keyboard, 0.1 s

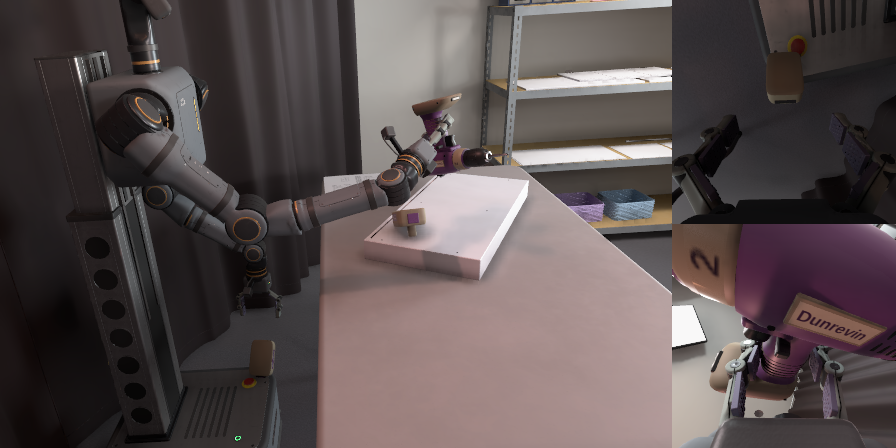R 230 285 1224, 56 -38 74, -49 57 66, 48. L -296 906 1408, -2 100 -5, -99 -1 17, 106. Camera 1357, -2 39 92, 100 6 0

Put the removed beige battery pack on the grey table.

R> x15 L> a1 f1
